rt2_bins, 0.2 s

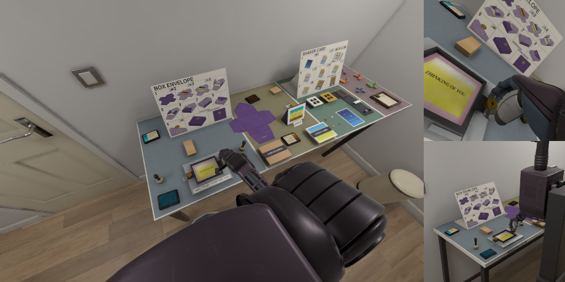R 353 -232 40, 0 1 -100, 97 -23 0, 20, tips 13 24 104, 20 56 105, 4 55 105, -8 34 49, -18 34 44. Base. Head -29 57. Camera 110 -35 712, 48 -26 -84, -48 -88 0

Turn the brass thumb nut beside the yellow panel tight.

0 129 128 128 128 127 173 173 129 124 128 128 131 128 128 131 128 128 128 128 128 128 128 128 128 128 128 128
